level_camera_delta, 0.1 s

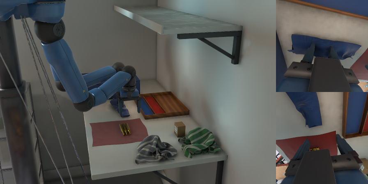R -53 655 1449, 0 100 0, 97 0 23, 90. L -115 679 1615, 1 100 1, 23 1 -97, 48. Base. Camera 709, 0 35 94, 100 1 0

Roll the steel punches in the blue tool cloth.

R500500500 L512502503500500500501 B500500500
